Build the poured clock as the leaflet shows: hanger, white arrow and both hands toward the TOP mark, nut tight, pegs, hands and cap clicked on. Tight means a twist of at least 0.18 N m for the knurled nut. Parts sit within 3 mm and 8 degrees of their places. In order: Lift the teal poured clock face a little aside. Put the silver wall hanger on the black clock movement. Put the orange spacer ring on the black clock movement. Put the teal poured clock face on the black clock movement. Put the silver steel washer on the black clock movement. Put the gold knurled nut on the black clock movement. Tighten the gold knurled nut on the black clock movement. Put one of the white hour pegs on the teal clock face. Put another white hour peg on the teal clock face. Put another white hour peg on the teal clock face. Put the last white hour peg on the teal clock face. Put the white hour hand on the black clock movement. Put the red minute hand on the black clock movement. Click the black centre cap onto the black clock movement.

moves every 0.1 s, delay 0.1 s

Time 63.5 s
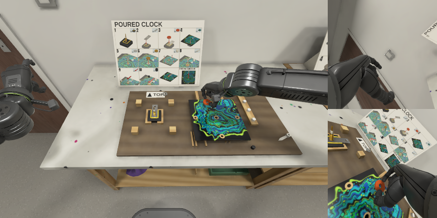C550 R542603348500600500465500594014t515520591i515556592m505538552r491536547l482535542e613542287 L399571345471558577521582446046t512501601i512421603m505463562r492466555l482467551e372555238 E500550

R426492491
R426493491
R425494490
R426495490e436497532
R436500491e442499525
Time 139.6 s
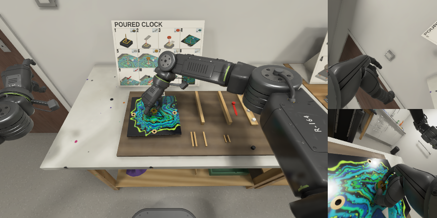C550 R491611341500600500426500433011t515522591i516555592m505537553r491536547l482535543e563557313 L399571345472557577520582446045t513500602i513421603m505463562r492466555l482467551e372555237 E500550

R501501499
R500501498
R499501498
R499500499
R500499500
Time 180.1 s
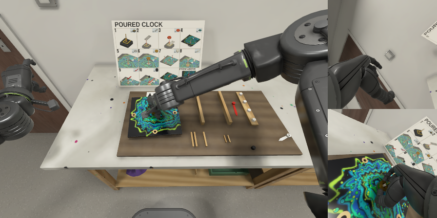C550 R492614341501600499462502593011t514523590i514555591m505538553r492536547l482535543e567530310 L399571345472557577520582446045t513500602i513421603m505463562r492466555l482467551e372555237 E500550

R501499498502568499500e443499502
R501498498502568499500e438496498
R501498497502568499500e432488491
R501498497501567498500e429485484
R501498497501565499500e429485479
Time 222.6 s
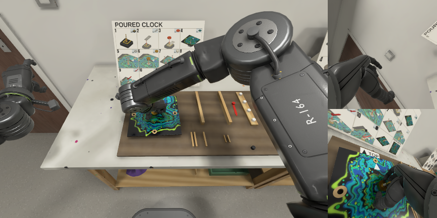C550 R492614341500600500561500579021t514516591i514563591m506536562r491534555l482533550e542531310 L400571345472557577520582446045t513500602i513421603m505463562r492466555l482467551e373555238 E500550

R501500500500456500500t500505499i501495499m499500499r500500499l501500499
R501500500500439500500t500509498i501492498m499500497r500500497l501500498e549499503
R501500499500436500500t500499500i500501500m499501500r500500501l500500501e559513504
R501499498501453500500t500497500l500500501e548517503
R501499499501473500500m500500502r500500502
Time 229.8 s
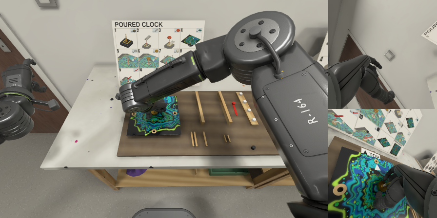C550 R492614342500600500559500581021t514516590i514563592m505537563r492534555l482533550e542531310 L400571345472557577520582446045t513500602i513421603m505463562r492466555l482467551e373555238 E500550

R502478499t500508498i501492497m500500498r500500499l500500499e503485496
R505467499500499500500t500501500i500498500m500500499r500500501l500501500e507475493
R511463498500497500500t500501500i500499500e513469491
R528469498500492500500t501507498i501493498m500500499r500500499l500500499e526463488
R548480497500487500500t500501501i500499501m500500501r499500500l500499500e544464487
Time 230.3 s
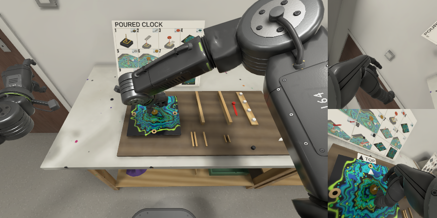C550 R494604342500600500557500582015t514520590i514558591m505537562r492534556l482533550e545525309 L400571345472557577520582446045t513500602i513421603m505463562r492466555l482467551e373555238 E500550

R564492497500483500500t501506498i501493498m500500499r500500499l500500499e560472486
R571499495500481500500t500497502i499504502m500500501r500500501l500500501
R573504494499480500500
R573506494499480500500e585508481
R572507494499480500500t500498500e594524475
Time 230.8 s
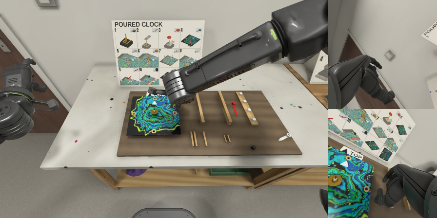C550 R520601341500600501535500594012t514522591i514557591m505537562r492534556l482533550e568514303 L399570345472557577520582446045t513500602i513421603m505463562r492466555l482467551e372555238 E500550

R573507494500480500500e599539465
R573508494500480500500e597549453
R573508494500480500500e590554441
R573508495500480500500e578555432
R574508495501480499500e564553426
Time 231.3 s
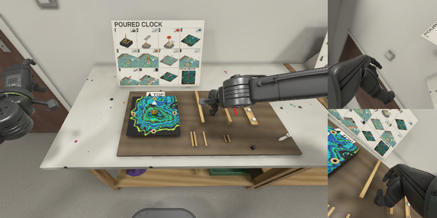C550 R549604339499600500506501600014t514521590i514558592m505537562r492534556l482533550e607528288 L399570345472557577520582446045t513500602i513421603m505463562r492466555l482467551e372555238 E500550

R575508495501480499500e550549424
R575507495501480499500
R575507495501480500500
R572507496501481500500
R560511497501484500500
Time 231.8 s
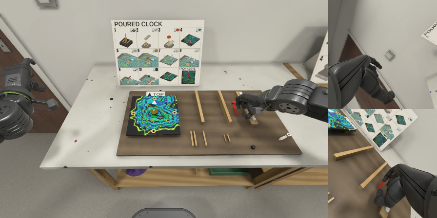C550 R579607338499600500478500598014t514521590i514558592m505537562r492534556l482533550e628546259 L399570346472557577520582446045t513500602i513421603m505463562r492466555l482467551e372555238 E500550

R545514498501488499500
R526512498
hold
R504502499
R501500499
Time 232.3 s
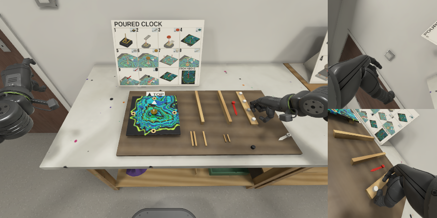C550 R593611337500600500465499594014t514521590i514558592m505537562r492534556l482533550e630551248 L399570346472557577520582446045t513500602i513421603m505463562r492466555l482467551e372555238 E500550

hold
hold
hold
hold
R499499499500499500500
R498499499
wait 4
R500502498
R500504498
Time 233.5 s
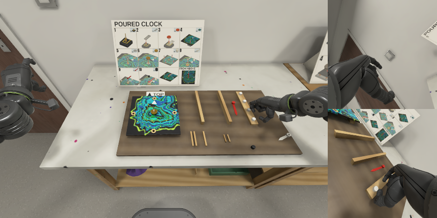C550 R593611337500600500464500593014t514521590i514558592m505537562r492534556l482533550e630551249 L399570346472557577520582446045t513500602i513421603m505463562r492466555l482467551e372555238 E500550

R500506498
R500506498
R500507498
R500507498
R500507498
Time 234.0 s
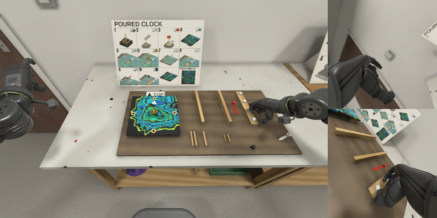C550 R593614337500600500464500593014t514521590i514558592m505537562r492534556l482533550e630551249 L399570346472557577520582446045t513500602i513421603m505463562r492466555l482467551e372555238 E500550

R500507499
R500507499
R500507499
R500506499
R500504499
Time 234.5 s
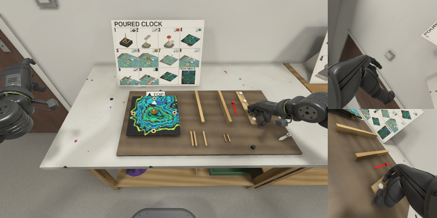C550 R593617337500600500464500593014t514521590i514558592m505537562r492534556l482533550e630552249 L399570346472557577520582446045t513500602i513421603m505463562r492466555l482467551e372555238 E500550

hold
hold
hold
Rt500503500i500497500
Rt500505500i500495500
hold
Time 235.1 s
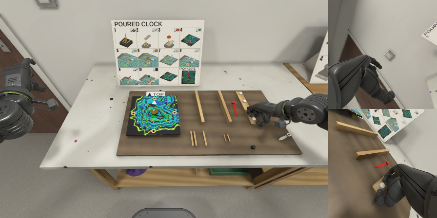C550 R593618337500600500464500593012t514522590i514557592m505537562r492534556l482533550e630552250 L399570346472557577520582446045t513500602i513421603m505463562r492466555l482467551e372555238 E500550

Ri500495500
Ri500495500
Rt500501500i501495500
Rt500502500i501495500
Rt500503500i500500499
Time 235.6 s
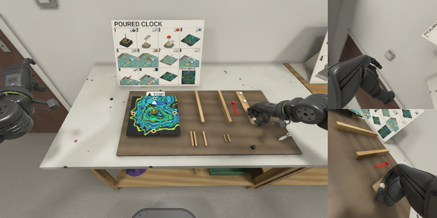C550 R593618337500600500464500593005t514526590i515550592m505537562r492534556l482533550e630552250 L399570346472557577520582446045t513500602i513421603m505463562r492466555l482467551e372555238 E500550

Rt500500499i500498498
Rt501503498i501495497m500500499r500500498l500500499
Rt501506497i502491496m500500497l501500498
Rt501507497r500500497
Rt501507497i502491496m500500497l501500498
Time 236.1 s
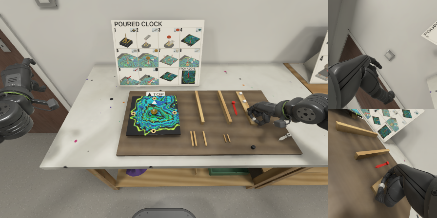C550 R593618337500600500464500593003t515527590i516549592m505537560r492534554l482533549e630552250 L399570346472557577520582446045t513500602i513421603m505463562r492466555l482467551e372555238 E500550

Rt501506498i501492496m500500497r500500498l501500498
Rt501505498r500500498
Rt501506498m500500497r500500498l500500498
Rt501507497i500491495r500500498l500500498
Ri501490495m500500498r500500498l500500498
